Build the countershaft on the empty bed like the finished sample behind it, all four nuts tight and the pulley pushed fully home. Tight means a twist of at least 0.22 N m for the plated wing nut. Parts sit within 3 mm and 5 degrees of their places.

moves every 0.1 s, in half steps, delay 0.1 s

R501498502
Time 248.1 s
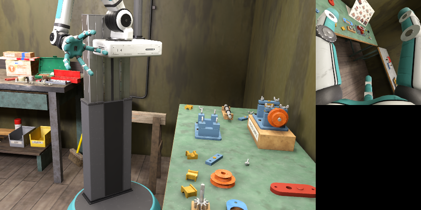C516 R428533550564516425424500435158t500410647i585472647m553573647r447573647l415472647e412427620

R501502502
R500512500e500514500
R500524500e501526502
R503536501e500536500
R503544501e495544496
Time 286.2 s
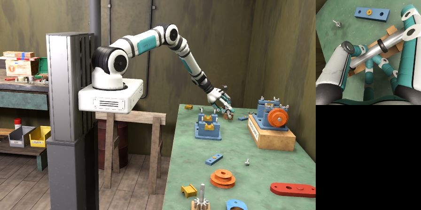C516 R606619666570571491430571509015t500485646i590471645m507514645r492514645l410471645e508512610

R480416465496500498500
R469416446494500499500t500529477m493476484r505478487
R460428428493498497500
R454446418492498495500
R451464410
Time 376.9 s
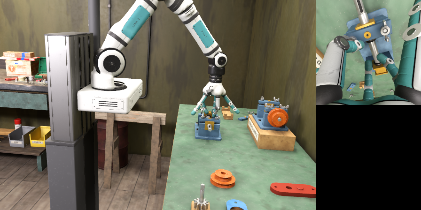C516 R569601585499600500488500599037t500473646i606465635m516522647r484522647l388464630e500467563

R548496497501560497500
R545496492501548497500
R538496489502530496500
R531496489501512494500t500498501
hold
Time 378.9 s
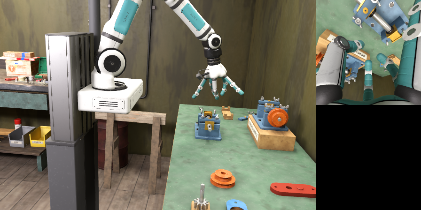C516 R573578587527596508532483593038t500473647i606465635m516522647r484522647l388464630e482457557

R493492497517500449500
R495500496515498454500
R496500501514498462500
R498498497510500472500
R498498497505500482500
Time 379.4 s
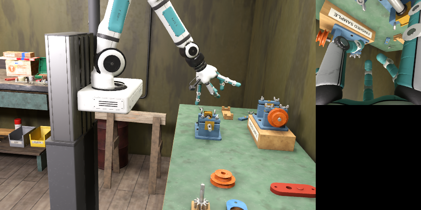C516 R573576587563575521519459589038t500473647i606465635m516522647r484522647l388464630e470453553

R498498497502500492500
hold
R499500498
hold
hold
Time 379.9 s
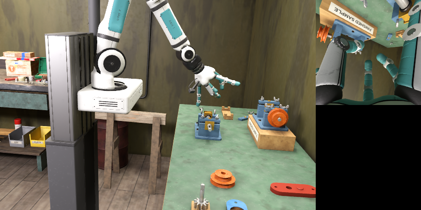C516 R573576587567571522517457589038t500473647i606465635m516522647r484522647l388464630e470453553

hold
B501506500
B503516500
B505528499
B507539499
B509548500
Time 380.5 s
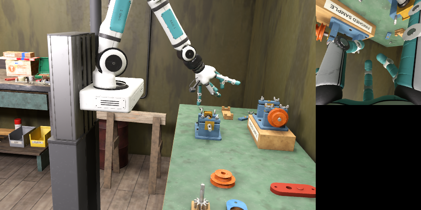C516 R575576592567571522517457589038t500473647i606465635m516522647r484522647l388464630e472453559

B510554500
B510559499
B511562499
B511563499
R499498498 B511562499
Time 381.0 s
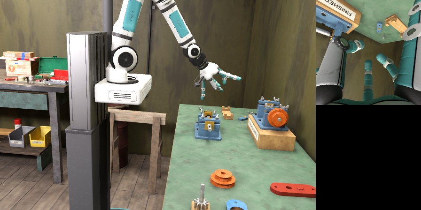C516 R584576622567571521517457589038t500473647i606465635m516522647r484522647l388464630e481453589

B510558499
B510552499
B508545500
B506537500
B505526500
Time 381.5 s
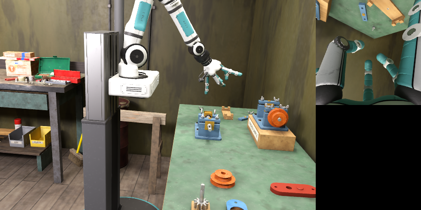C516 R594576652567571521517457589038t500473647i606465635m516522647r484522647l388464630e490453619

B503514499
hold
hold
hold
hold
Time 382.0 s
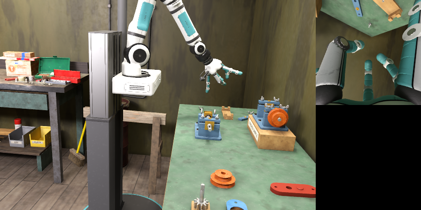C516 R596576658567571521517457589038t500473647i606465635m516522647r484522647l388464630e492453626

hold
hold
hold
hold
R501500497498498501500t500498500m501502500r499502500
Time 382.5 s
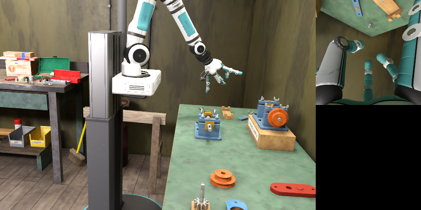C516 R596576659567571521517457589038t500473647i606465635m516522647r484522647l388464630e492453626

R508502497495496503500
R520510494485490510500m501501500
R535524491473480518500
R554544491464468529500
R569560488459458536500
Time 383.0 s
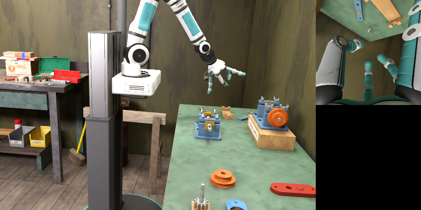C516 R600579658560578518512469594041t500471647i606465635m517523647r483524647l388464630e498454627

R572568486461452540500
R568572484466452539500
R565570486472450537500
R564566489479450533500
R559562488485454529500
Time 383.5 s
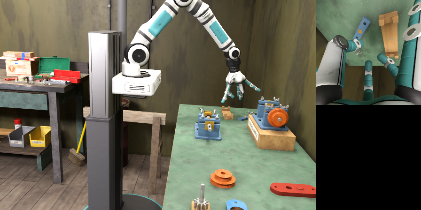C516 R619599655521598506473500596041t500471647i606465635m517523647r483524647l388464630e530471633

R547552491489462524500
R533536493494472516500
R518518495497484507500
R506504498499494503500
R502498499500498500500
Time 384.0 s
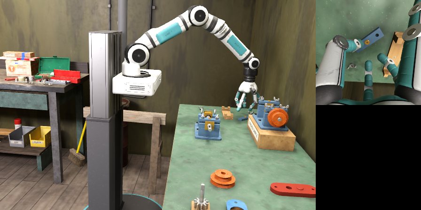C516 R630612653500600500444500583041t500471647i606465635m517523647r483524647l388464630e547491635

hold
hold
hold
R497502499
R497510499
R497526499502500499500
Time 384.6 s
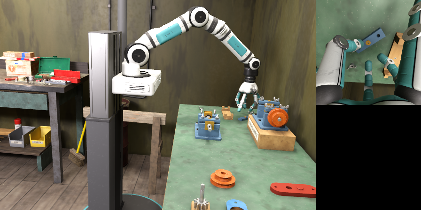C516 R630613653500600500443500582041t500471647i606465635m517523647r483524647l388464630e548492635

R497540499
R498548497
R498546497
R499530498
R497514499
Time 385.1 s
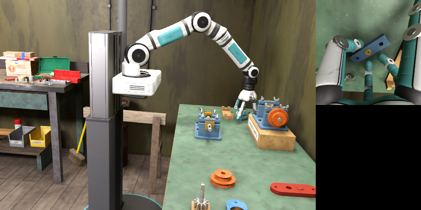C516 R630625653500600500443500582041t500471647i606465635m517523647r483524647l388464630e551498636

R497504499
hold
hold
Rt500504500i507498494m497497500r502496500
Rt500506500m497496500r503495500
Rt500506500m497496500
